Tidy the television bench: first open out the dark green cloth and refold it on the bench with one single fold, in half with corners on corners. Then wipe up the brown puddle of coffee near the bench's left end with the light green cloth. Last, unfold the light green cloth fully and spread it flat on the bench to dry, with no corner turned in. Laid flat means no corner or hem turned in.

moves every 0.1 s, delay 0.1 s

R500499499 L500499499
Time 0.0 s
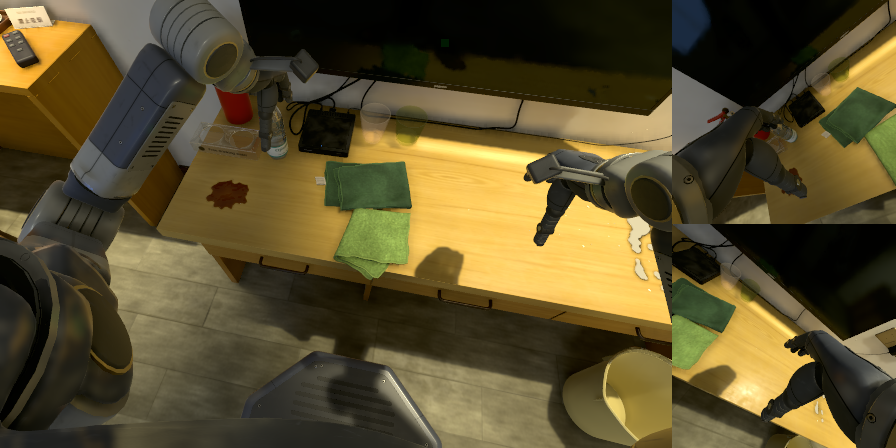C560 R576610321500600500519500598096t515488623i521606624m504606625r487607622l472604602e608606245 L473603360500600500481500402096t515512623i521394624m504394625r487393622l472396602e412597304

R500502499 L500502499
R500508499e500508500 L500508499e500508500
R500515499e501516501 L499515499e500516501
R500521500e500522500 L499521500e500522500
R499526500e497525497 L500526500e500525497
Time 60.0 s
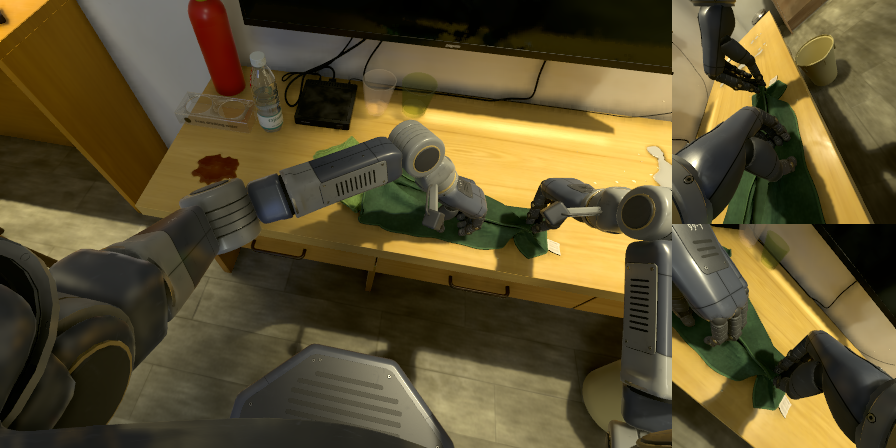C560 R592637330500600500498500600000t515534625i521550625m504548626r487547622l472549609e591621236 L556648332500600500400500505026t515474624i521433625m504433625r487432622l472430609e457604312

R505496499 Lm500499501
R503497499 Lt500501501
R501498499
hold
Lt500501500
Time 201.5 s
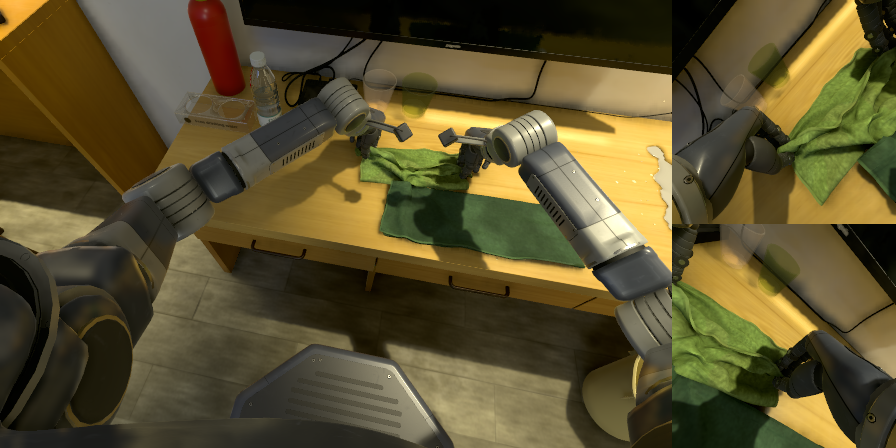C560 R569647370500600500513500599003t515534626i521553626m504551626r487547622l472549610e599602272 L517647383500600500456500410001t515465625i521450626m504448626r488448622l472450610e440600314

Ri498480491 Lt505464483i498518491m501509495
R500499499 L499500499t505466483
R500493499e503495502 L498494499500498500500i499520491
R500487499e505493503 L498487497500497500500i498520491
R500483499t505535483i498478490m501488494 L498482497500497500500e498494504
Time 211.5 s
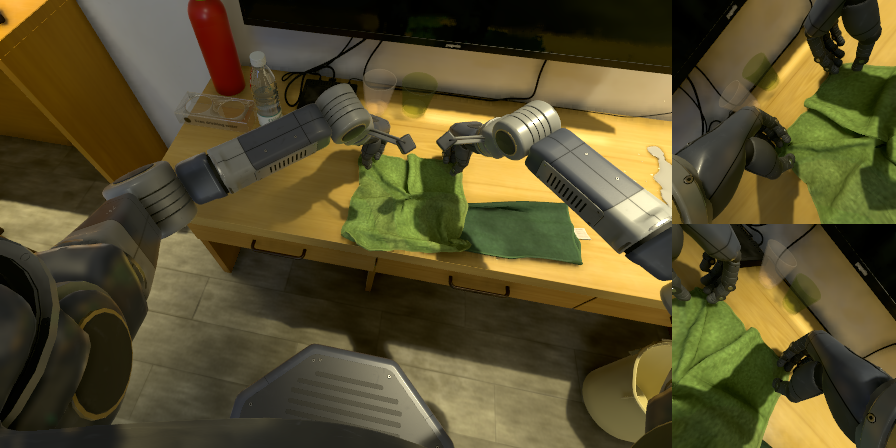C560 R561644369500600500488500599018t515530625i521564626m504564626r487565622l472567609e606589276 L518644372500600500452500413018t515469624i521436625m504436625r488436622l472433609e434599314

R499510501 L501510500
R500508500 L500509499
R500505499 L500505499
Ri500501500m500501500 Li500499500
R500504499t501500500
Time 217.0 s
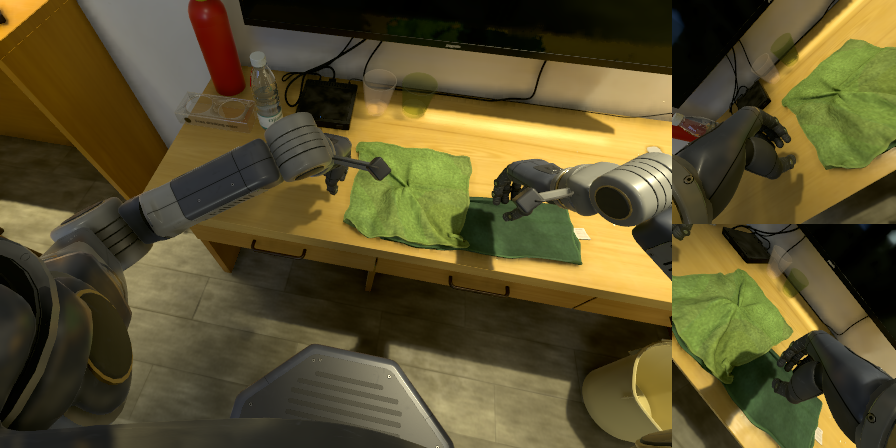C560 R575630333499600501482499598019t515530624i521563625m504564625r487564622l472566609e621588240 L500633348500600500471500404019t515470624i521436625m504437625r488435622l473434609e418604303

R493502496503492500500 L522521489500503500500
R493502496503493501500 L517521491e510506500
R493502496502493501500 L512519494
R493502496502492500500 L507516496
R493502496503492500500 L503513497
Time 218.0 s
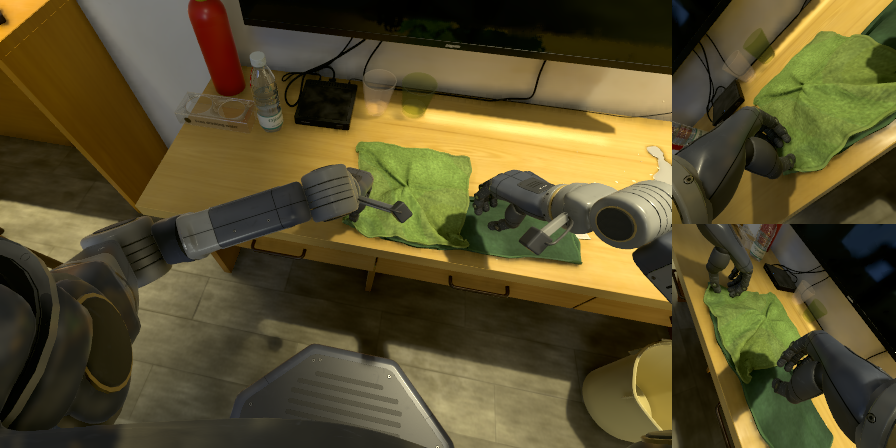C560 R568633330496599511454489588019t515530624i521563625m504564625r487564622l472566609e620589234 L509648342501600501468501405018t515469624i521436625m504437625r488435622l473434609e424611300

R493502496503493500500 L492501494
R493502496503493500500 L493500493
R493502496502492501500 L493498491t499502500
R494502497502492501500 L493498489t500501500
R494503497503493501500 L492499488
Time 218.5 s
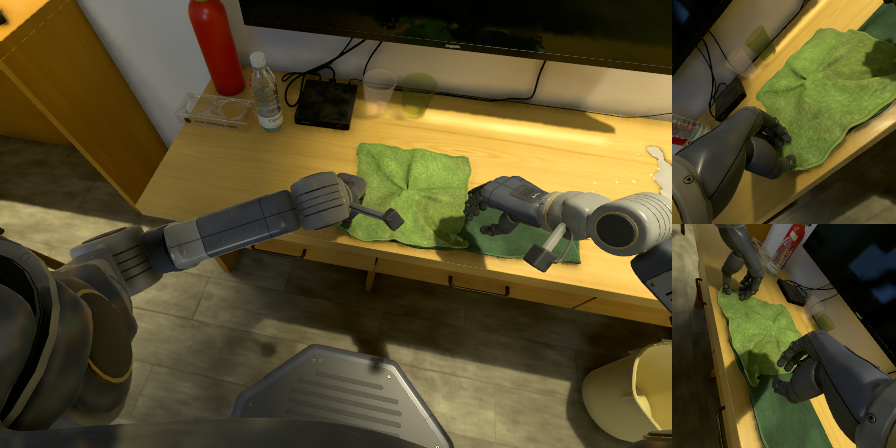C560 R564634328493599515442484580019t515530624i521563625m504564625r487564622l472566609e620590232 L506647338501600500468501405020t515471624i521436626m504436626r488435622l473434609e421612297

R495504496502493501500 L492499486
R496503497502492501500 L492499486
R497503498502492502500 L493500486
R498504498502493502500 L493499486e492499495
R498505498502493502500 L493493488500502500500e491497499
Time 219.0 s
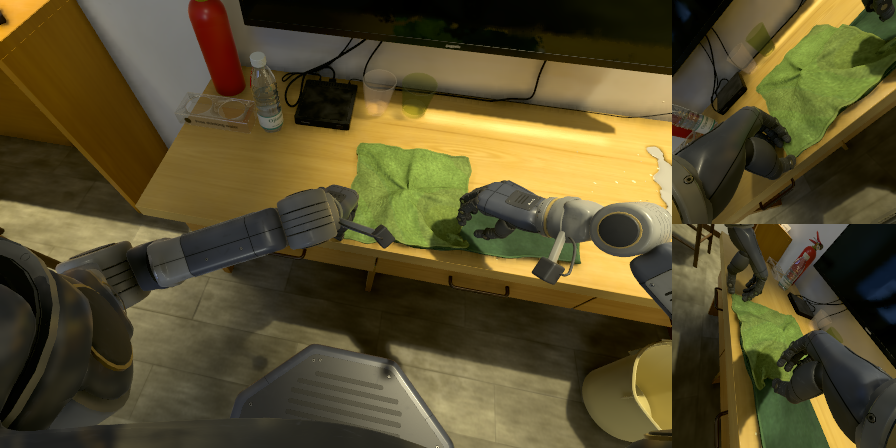C560 R562637327488598518432479570019t515530624i521563625m504564625r487564622l472566609e619592231 L502647331500600500468500405020t515471624i521436626m504436626r488435622l473434609e417613291

R497504498503493502500e498505500 L493487490500504500500e492495501
R498504498503493502500 L496480495499505500500e496493506
R498504498502493502500 L502475501500506500500
R497505498502493502500 L510474512500510501500
R497505498502492502500 L518474523500513501500
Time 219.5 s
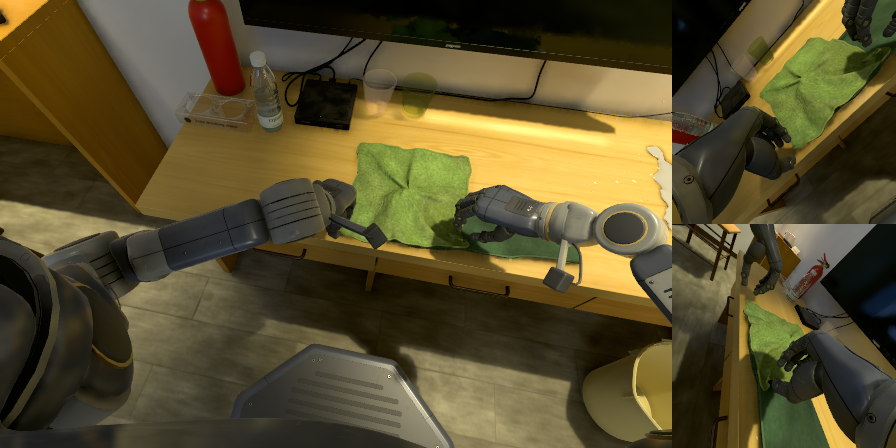C560 R560639326481596520424473559019t515530624i521563625m504564625r487564622l472566609e617595230 L501637329500600500459500409020t515471624i521436626m504436626r488435622l473434609e414610293

R498504499502492502500 L523473529500514500500e513476534
R498504498502493502500 L523474529500513499500e513475531
L514484518500508499500
R499500499501499500500 L504494505
hold
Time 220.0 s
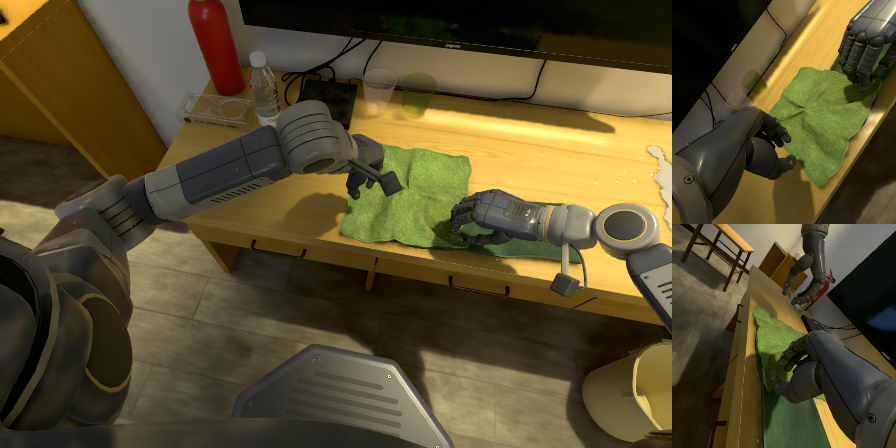C560 R559641326476595521419469550019t515530624i521563625m504564625r487564622l472566609e615599231 L510626341500600500441499419020t515471624i521436626m504436626r488435622l473434609e421599309

hold
hold
hold
R500501499 L519500512500503500500
R500503499 L538500525500506500500
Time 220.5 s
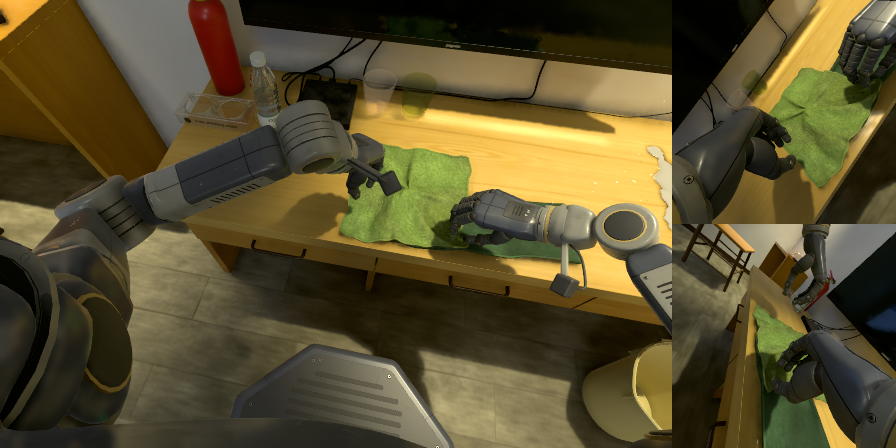C560 R559641326476595521419469549019t515530624i521563625m504564625r487564622l472566609e615599231 L511626342500600500441500419020t515471624i521436626m504436626r488435622l473434609e421600309

R501504499 L544500529500508500500
R500503499 L544499529501508500500e536482521
R499502499 L543500528501508499500e537482518
R500502499 L542502527501507499500e538485513
R500502499 L540507524501506499500
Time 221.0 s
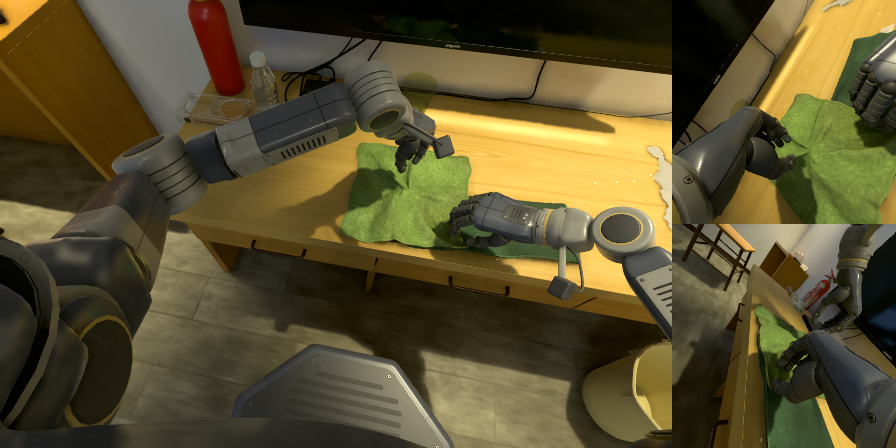C560 R559643325476595521419469549019t515530624i521563625m504564625r487564622l472566609e614600230 L535627358500600499430499429020t515471624i521436626m504436626r488435622l473434609e440591320

R499502500 L539511521501505499500
R499502500 L537515519500504500500
R499501499 L536517518501503500500
R499501499 L533518516501503499500
R499502499 L529518514501503499500
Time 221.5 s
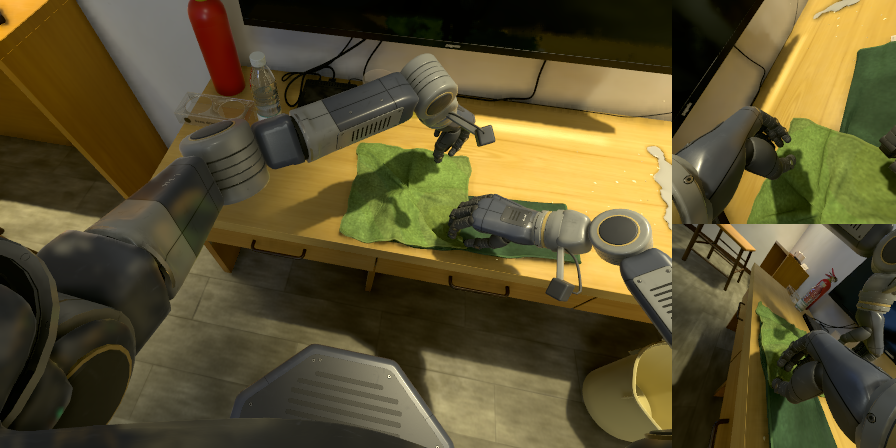C560 R559644325476595521419469549019t515530624i521563625m504564625r487564622l472566609e613600230 L556634369499600499424499435020t515471624i521436626m504436626r488435622l473434609e462586322

L521520510501502499500
R500501500 L514521507
R499502500 L507518504
R499502500 L503514502
R499502499 L500512501
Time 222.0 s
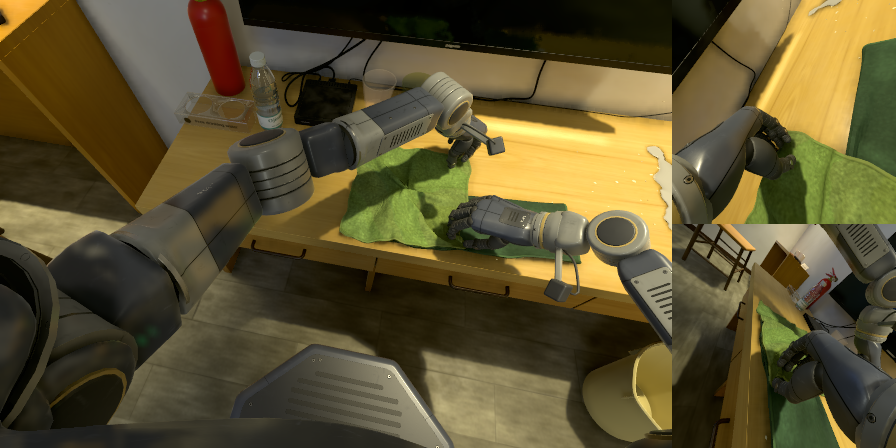C560 R559645325476595521419469549018t515530624i521563625m504564625r487564622l472566609e613601230 L565645374500600500422500437020t515471624i521436626m504436626r488435622l473434609e478585317

R499503499 L500510499
Rt499499501 L499505499
Lt500499500
Rt500498501 Li500499500
Rt500497501
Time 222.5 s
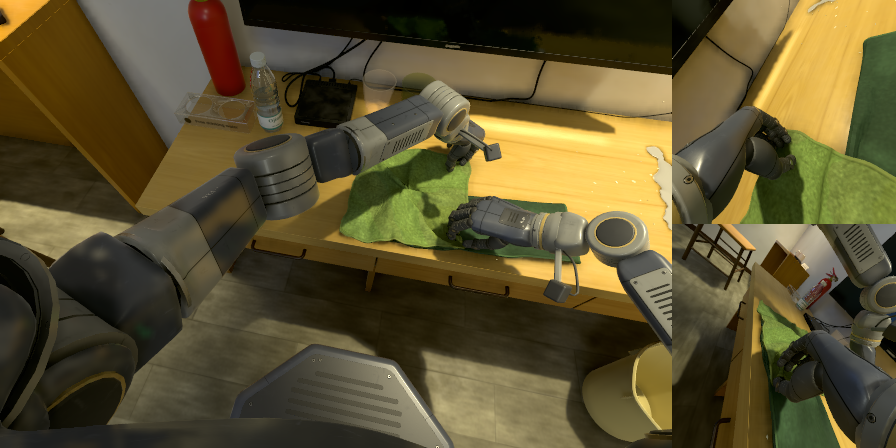C560 R559646325476595521419469549017t515532624i521563625m504564625r487564622l472566609e613601230 L566648374501600500422501437019t515470624i521437626m504436625r488435622l473434609e480586316

Rt500496501
Li500499500
Rt500495501
hold
Li500499500
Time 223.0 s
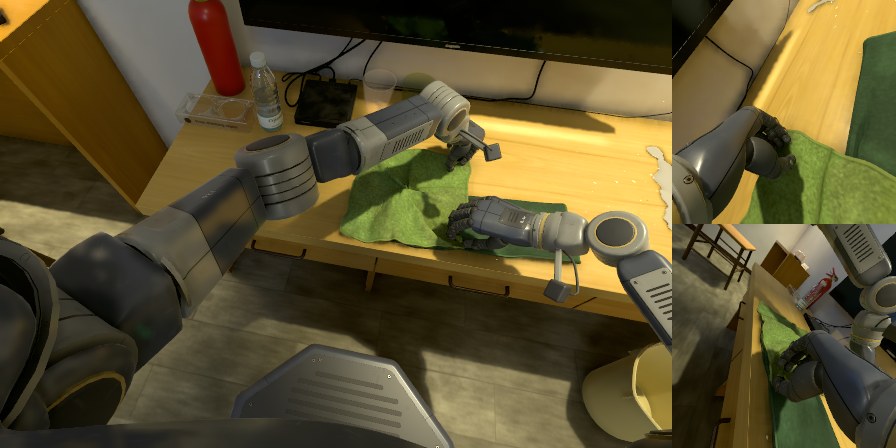C560 R559646325476595521419469549017t515532624i521563625m504564625r487564622l472566609e613601230 L566648374501600501422501437019t515470624i521437625m504436625r488435622l473434609e480586316

Rt501495501 L499503501
Rt501494501 L500503503500499500500m500499500
L500503505501499499500
L500503505501499499500
Rt501494501 L500503505501499499500
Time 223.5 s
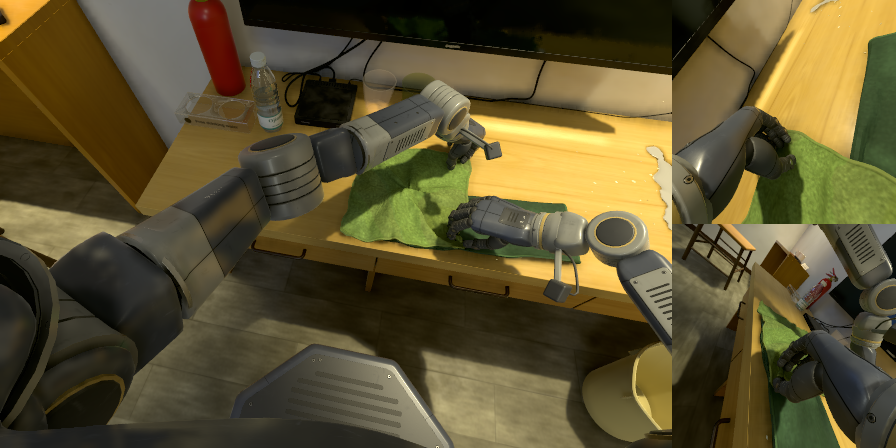C560 R559646326476595521419469549018t515531624i521563625m504564625r487564622l472566609e613601230 L567648376502600501423502436019t515470624i521436625m504436625r488435622l473434609e481586316

Rt501494501 L501503506501499498500
L501503506501499498500
Rt501493501 L500503506502499499500
L500503506502499499500
L500504506501499498500t500498500
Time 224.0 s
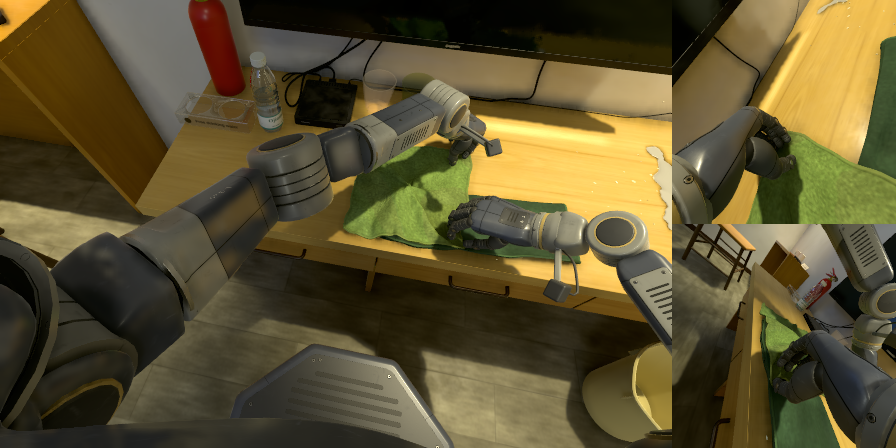C560 R559646326476595521419469549018t515531624i521563625m504564625r487564622l472566609e613601230 L568648379504600504424505435020t515471624i521436625m504436625r488435622l473434609e484584315

Rt501493502
L498504501t499498500
hold
L498504500m500501500
R500503500
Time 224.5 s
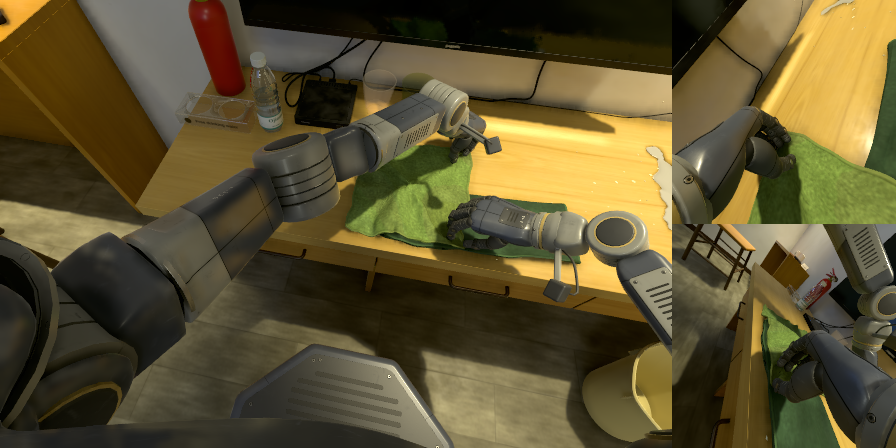C560 R559645326476595521419469549018t515530624i521563625m504564625r487564622l472566609e613601231 L569648381505600504425507435019t515470625i521436625m504436625r488435622l473434609e486584314

hold
Rt501492501
Lm500499500
hold
Rt501492502
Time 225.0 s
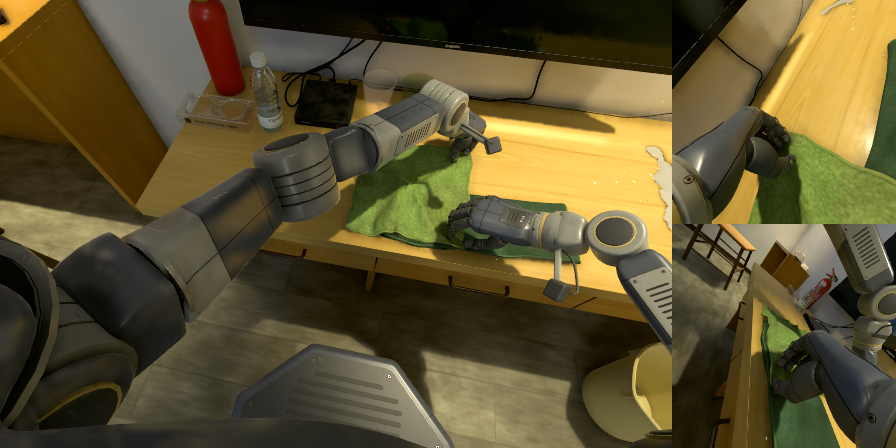C560 R559646326476595521419469549018t515530624i521563625m504564625r487564622l472566609e613601231 L569648381505600504425507435019t515470625i521436625m504436625r488435622l473434609e486584314

hold
hold
hold
hold
L497501498
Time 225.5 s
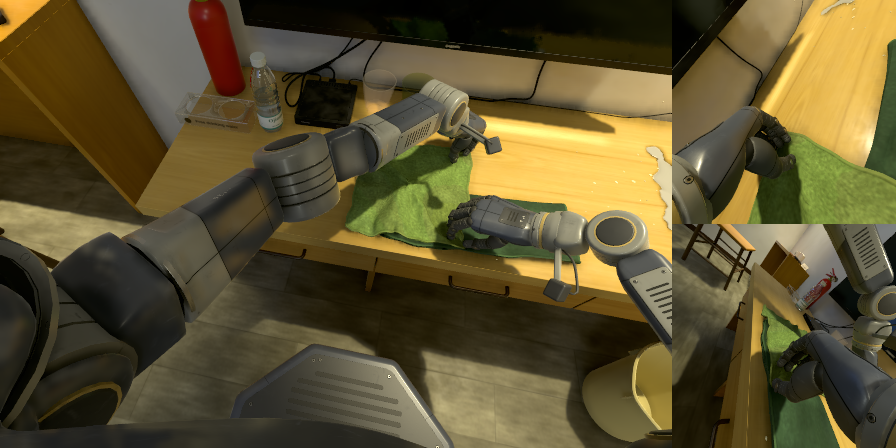C560 R559645326476595521419469549018t515530625i521563625m504564625r487564622l472566609e613601231 L569648381505600504425507435019t515470625i521436625m504436625r488435622l473434609e486584314

L496497497
L495491497
L494485498501499500500t500501500
L485484499500496501500e476498512
Rt500492501 L474485499498493501500i500501500
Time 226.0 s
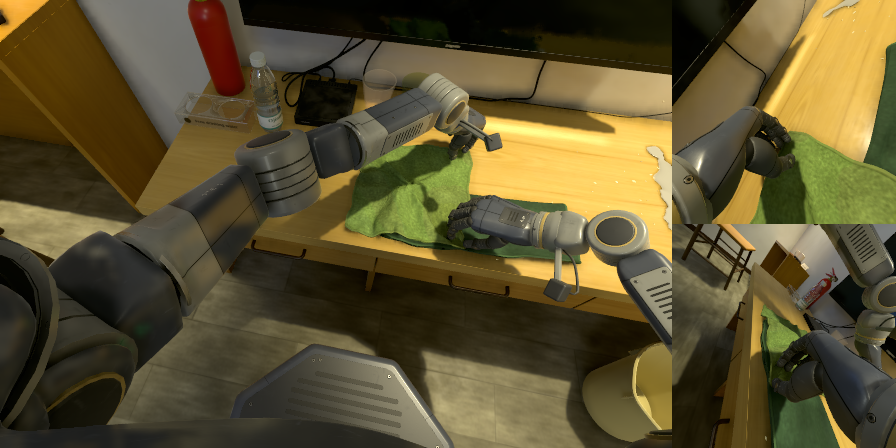C560 R559645326476595521419469549018t516530625i521563625m504564625r487564622l472566609e613601230 L566643380505600505426507434018t515469624i521436625m504436625r488435622l473434609e480585317

L463486500497490502500
L456488500497488502500
L454491501497488502500
L454496502497487502500e466504503
Rt500492501 L456501503499486502500e468505500
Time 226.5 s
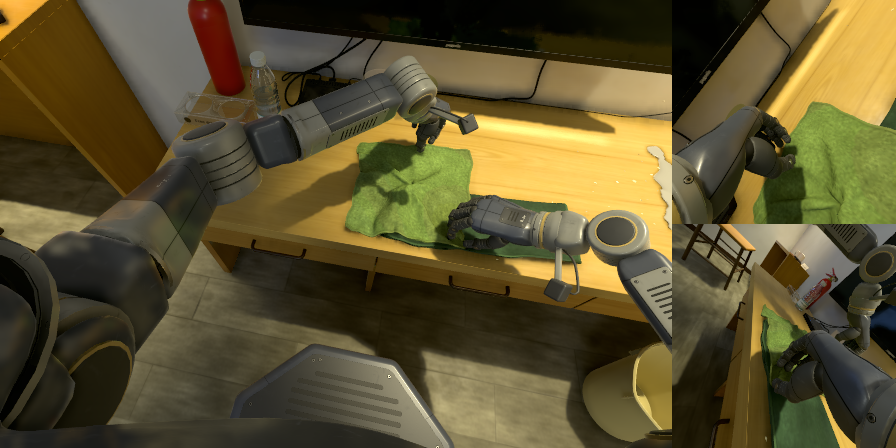C560 R559645326476595521419469549019t515530624i521563625m504564625r487564622l472566609e613601230 L544637380501600501441501419019t515470624i521437625m504436625r488435622l473434609e460587322

L457506504500486501500e471509497
L460510504499486500500e474511495
L464511504499487500500
L473513503500492500500
Rt500492502 L483514502500497500500
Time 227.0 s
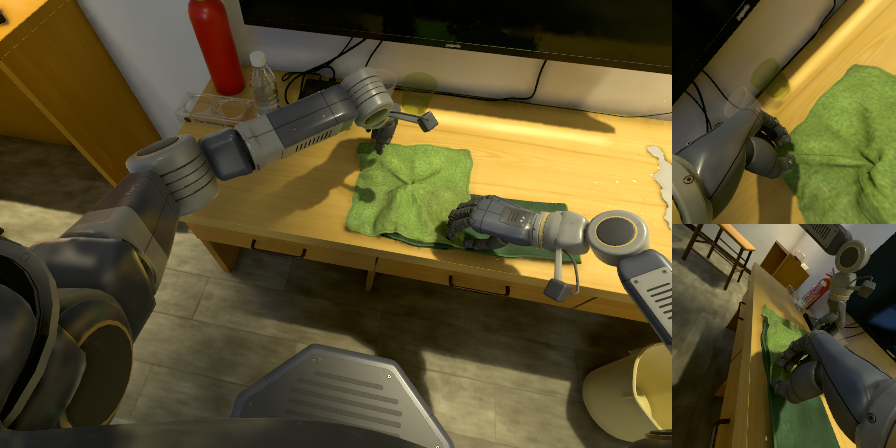C560 R559645326476595521419469549019t515530624i521563625m504564625r487564622l472566609e613601230 L523641382501600500463500407019t515470624i521437625m504436625r488435622l473434609e444592320

L491513501
L496511501
L498509502
L499506503
L498503505
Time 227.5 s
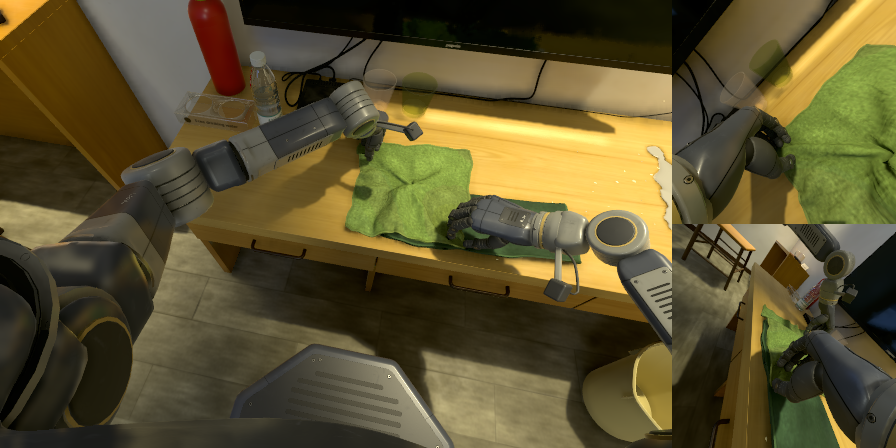C560 R559645326476595521419469549019t515530625i521563625m504564625r487564622l472566609e613601230 L519647383501600500464500407019t515470624i521437625m504436625r488435622l473434609e441595318

L496503507i500499500
L496504508
L496503508
L496502506
L497500503
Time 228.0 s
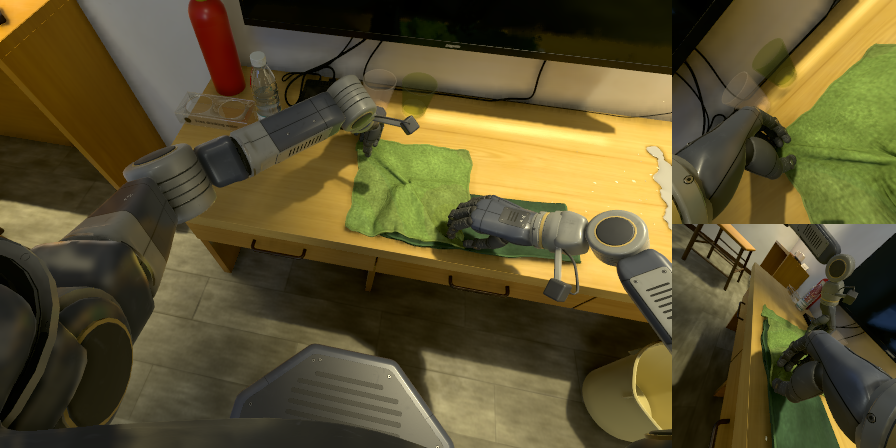C560 R559645326476595521419469549019t515530625i521563625m504564625r487564622l472566609e613601231 L518647387501600500464500407020t516471625i521436625m504436625r488435622l473434609e442594319

Rt500491501 L499494501
L499488498
L501484491500501500500e494494502
L502483483e492495501
L505482471500503500500e490499499
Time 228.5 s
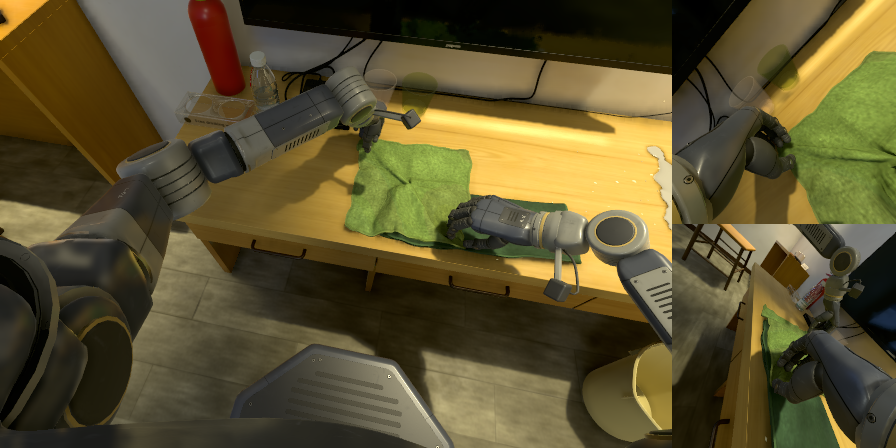C560 R559645326476595521419469549019t515529624i521563625m504564625r487564622l472566609e613601230 L518642385500600500464500407019t515470624i521436625m504436625r488435622l473434609e441593319

L507482462500504500500
L507483457500504500500
L507485456500504500500
L508492456500503501500e498504497
L509499457499502501500e501505497
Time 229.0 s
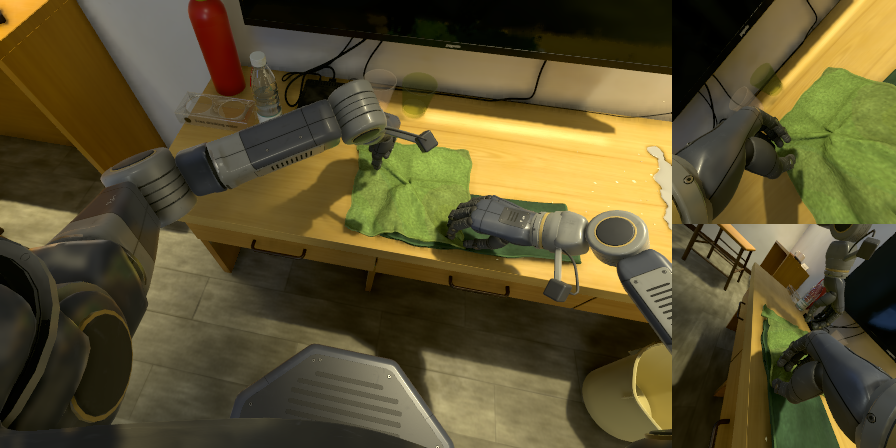C560 R559645326476595521419469549019t515530624i521563625m504564625r487564622l472566609e613601230 L522634363501600501457501410019t515470624i521436625m504436625r488435622l473434609e435595317

L510504458e503509495
Rt500492501 L509507459e505512494
Rt500492501 L508509461e506512493
Rt500492502 L507511466e506511493
L506514474e504510493
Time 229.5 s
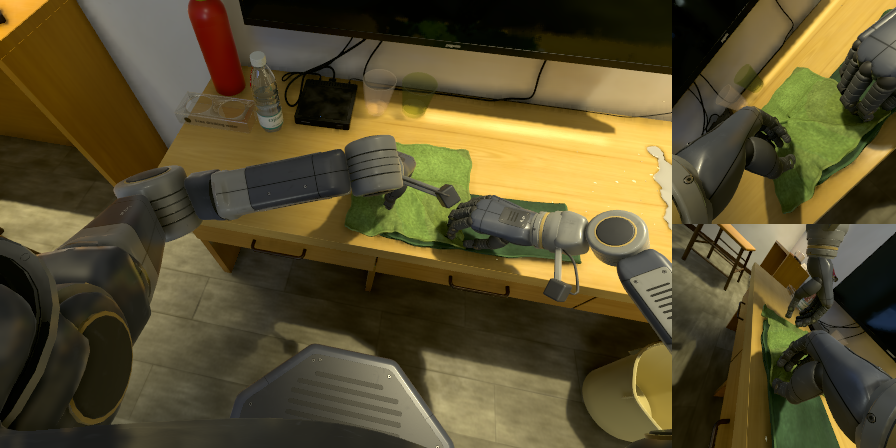C560 R559645326476595521419469549019t515530624i521563625m504564625r487564622l472566609e613601230 L527637341500600500456500410019t515470624i521436625m504436625r488435622l473434609e437600314

L504515483e502509494
L501510491e501505497
hold
Rt500492501
hold
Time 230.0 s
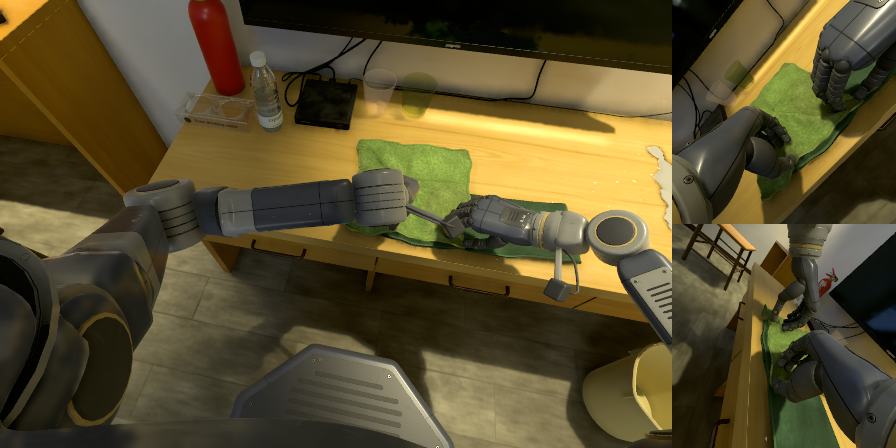C560 R559645326476595521419469549019t515530625i521563625m504564625r487564622l472566609e613601230 L528642335500600500456500410019t515470624i521436625m504436625r488435622l473434609e438603312

hold
hold
hold
R500502499499500499500 L500500500
R498498500496499496500 L500502501
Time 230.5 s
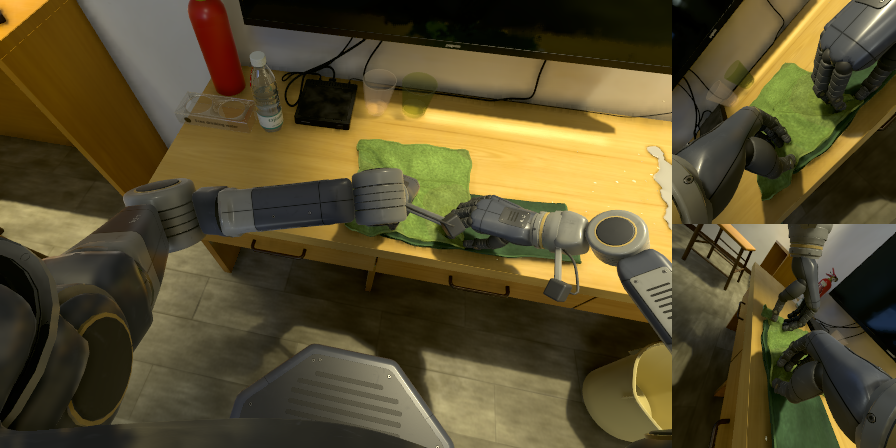C560 R559645326477595521419469549019t515530624i521563625m504564625r487564622l472566609e614601231 L528642335500600500456500410019t515470624i521436625m504436625r488435622l473434609e438603312

R497494502494498493500e514479521 L501503502
R496492503493497491500t500495501 L501504501
R494492502492497491500 L500504501
R493495502491497489500t500505499 L500505500
R492498503491497486500t500506499 L500506500
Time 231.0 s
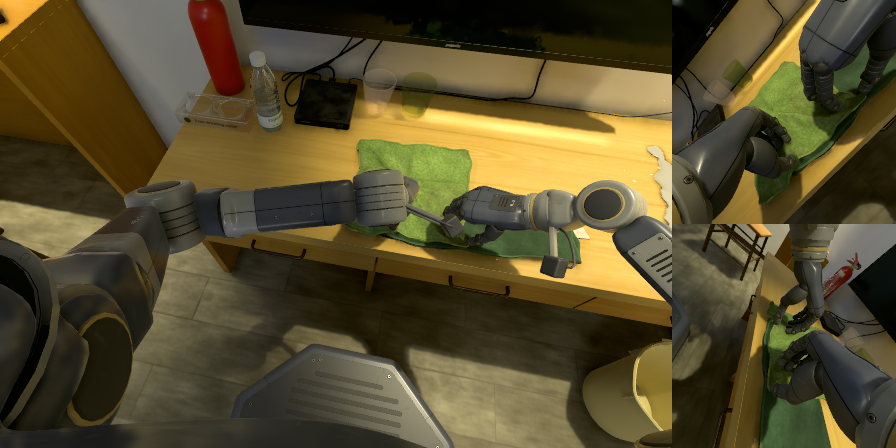C560 R558642326490599507413488548025t515523626i521563625m504564625r487564622l472566609e619591241 L528644336500600500456500410019t515470624i521436625m504436625r488435622l473434609e438604312

R491501504491497485500t500506499 L499506500
R491503504492497486500e496475542 L499506500
R496504502495498491500
R501504500
R505505498
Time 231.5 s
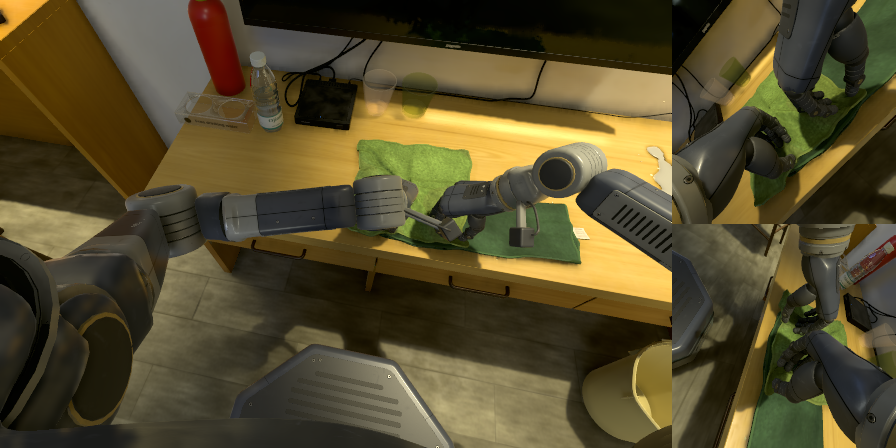C560 R556644327512599494411514544019t515530624i521563625m504564625r487564622l472566609e620578261 L529647336500600500456500410019t515470624i521436625m504436625r488435622l473434609e438605310

R506504498
R507503498 Lt500501500
R508501498
R508500497 Lm500500501
R509500497
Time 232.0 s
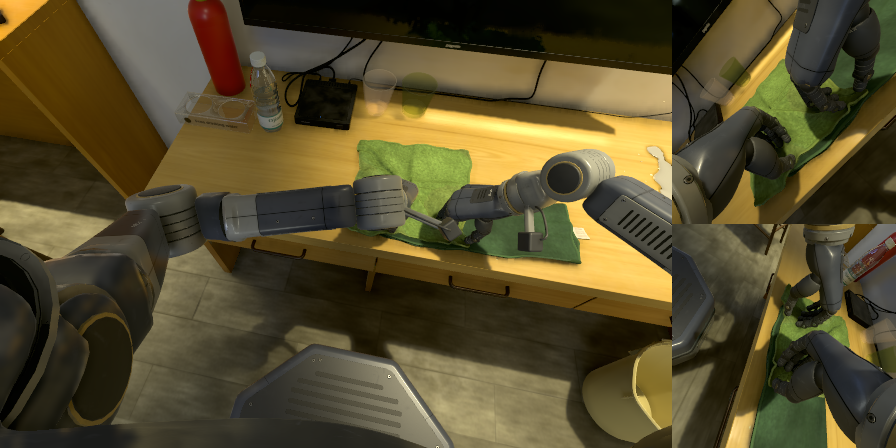C560 R559646327512599494411513544019t515530624i521565625m504564625r487564622l472566609e620580258 L529647336500600500456500410019t515470624i521436625m504436625r488435622l473434609e438605311

R509500497
R509500498 Li500500501
R509500498
R509500498
R509499497
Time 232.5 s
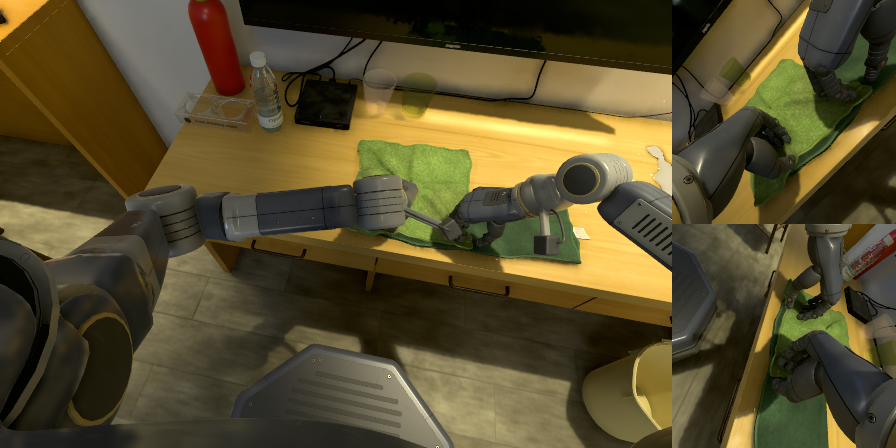C560 R564646325512599494411513544019t515530624i521564625m504564625r487564622l472566609e621580254 L529647336500600500456500410019t515470624i521436626m504436626r488435622l473434609e438605311

R509499497i500499500
R509500497 Lm500500499
R509500498e502497497 Lt501501500i500500499
R509500498m499499501
R509500498
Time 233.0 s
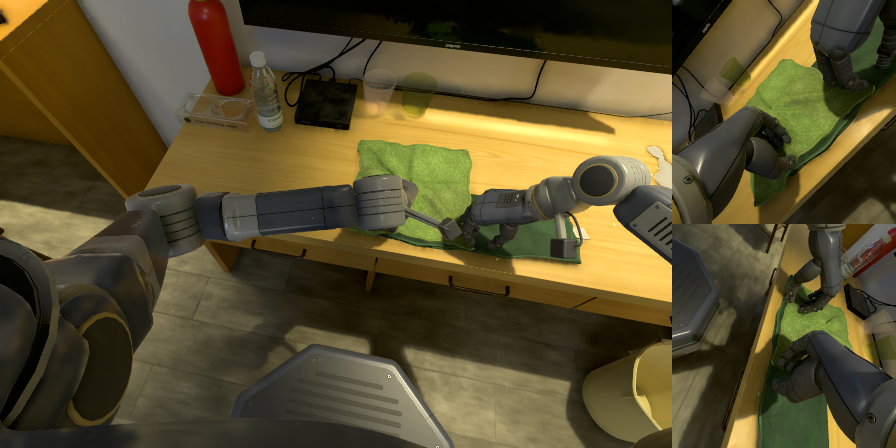C560 R570646324512599494411513544019t515530624i521564625m504564625r487564622l472566609e622579251 L529646336500600500456500410019t515470624i521437625m504436625r488435622l473434609e438605311

R509500497
R509499497m501500499 Lm500500501
R509497497501501500500 Lt500500501
R510493497501503501500
R511487497502508504500
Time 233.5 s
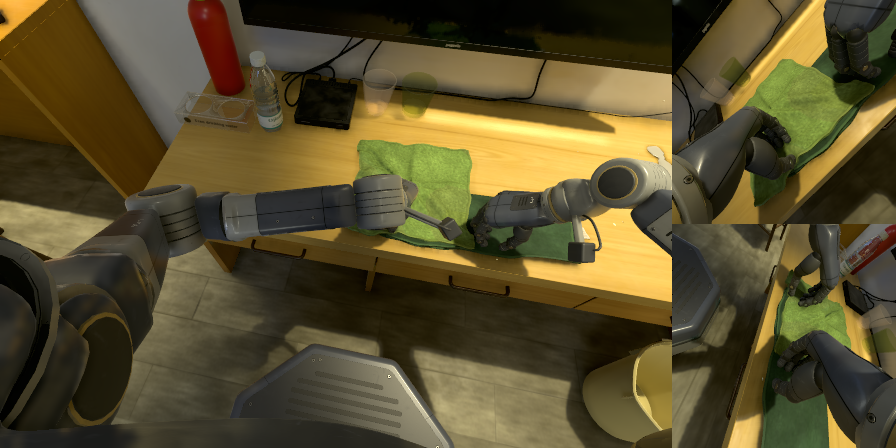C560 R575645323512599495412513545018t515530624i521563625m504563625r487564622l472566609e623579247 L529646336500600500456500410019t515470624i521437625m504437625r488435622l473434609e438605311

R512482497504513506500 Lm500499500
R513479497505516507500e503497471
R512479497504515506500e502497474
R507487498502508503500e500501485
R502496499501502501500e500500495
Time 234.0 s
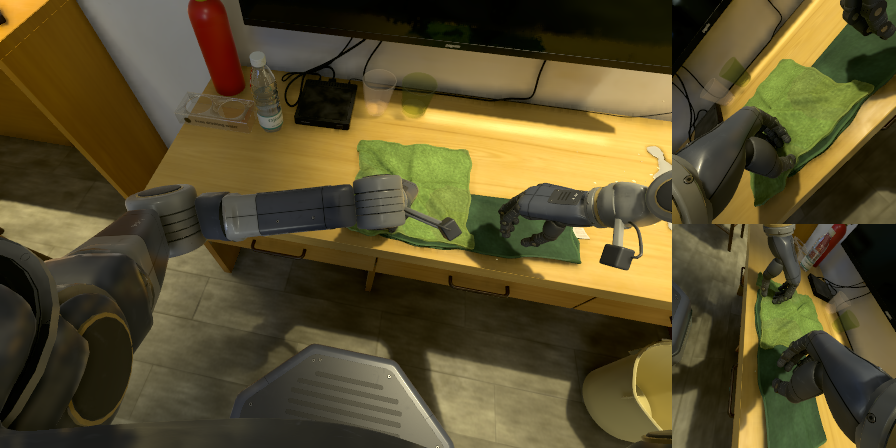C560 R581635322500600500424500565018t515530624i521563625m504564625r487564622l472566609e624579234 L529646336500600500456500410019t515470625i521436625m504436625r488435622l473434609e438605311

Re500499500 Lt501501500
hold
hold
L499495499
L498488499t500501500
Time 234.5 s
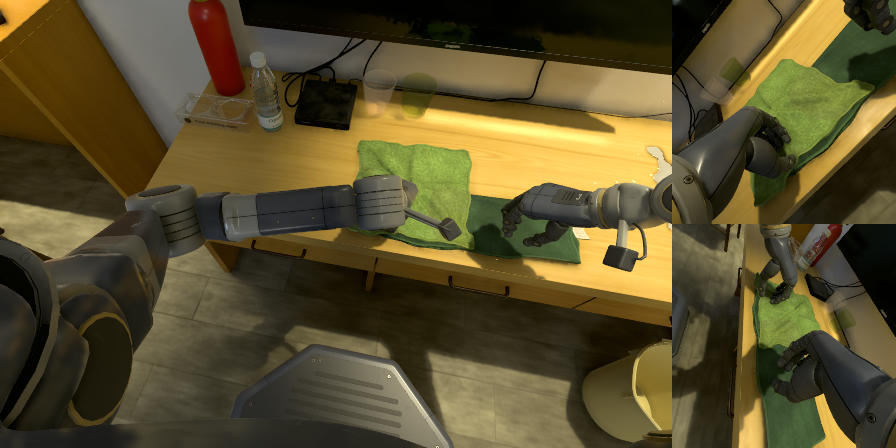C560 R582635322500600501425500566018t515530624i521563625m504564625r487564622l472566609e624579233 L528647336500600500456500410019t515470625i521436625m504436625r488435622l473434609e438605311

L495484500500501499500
L489483501500503500500t499500500
L479482502501506500500e478492501
L471482503501509500500e467491498
L466483503500511500500e462491493
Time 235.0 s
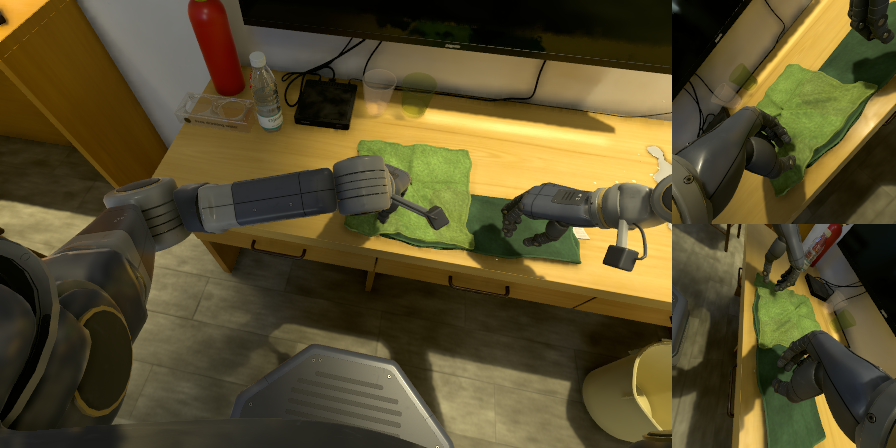C560 R582635322500600501425500566018t515530624i521563625m504564625r487564622l472566609e624579233 L522638336500600501450501413020t515471625i521436625m504436625r488435622l473434609e433602311

L464484504499511500500e460490489
L462488506499510500500e459490484
L460491509500510500500e459489481
L458493510500511500500
L460495510500510500500
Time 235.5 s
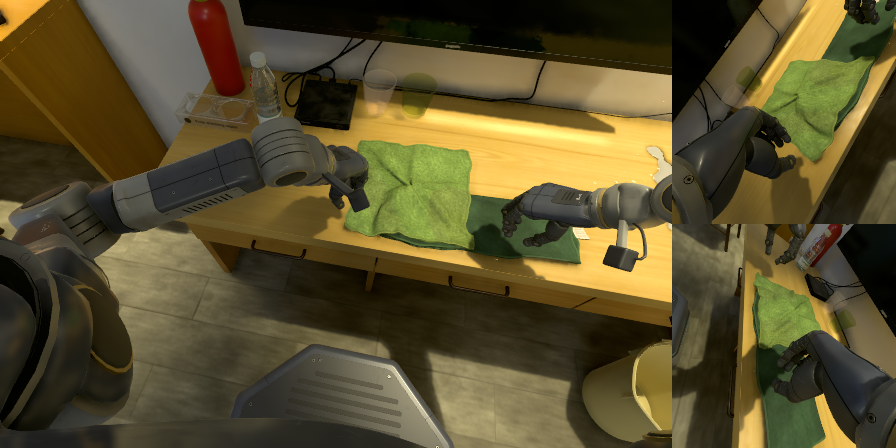C560 R582635322500600501425500566018t515530624i521563625m504564625r487564622l472566609e624579233 L501631340500600500434500425019t515471625i521436625m504436625r488435622l473434609e411597304

L476497506500506500500
L492499502
hold
hold
R503487495500506500500t500496500i500505500m500504500r500505500l501505500 L484489495500496500500t500504500i500496501m500496500r500496500l500496500
